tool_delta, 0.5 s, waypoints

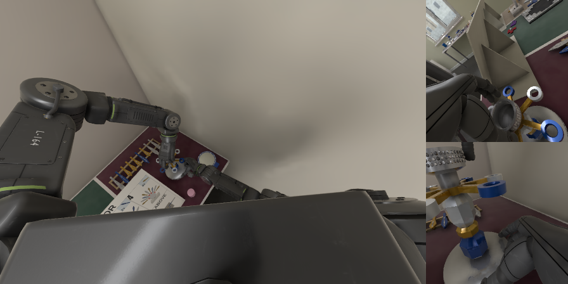R -171 749 256, -75 65 -13, -16 0 99, 58, tips 11 -9 104, 13 87 105, 5 37 62, -8 34 55, -17 32 50. L -204 611 249, -1 100 0, 24 0 97, 60, tips 14 -2 104, 21 -74 106, 5 -75 105, -8 -34 53, -18 -33 47. Base. Head -5 61. Camera 781, 0 88 48, 100 0 0

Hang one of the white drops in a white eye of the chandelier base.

R509483386494484482498t502502501i499499500m500500500r500500500l500500500 L500500496501500364499t499499500i500500500m500500500r500500502l500500502 B500500500
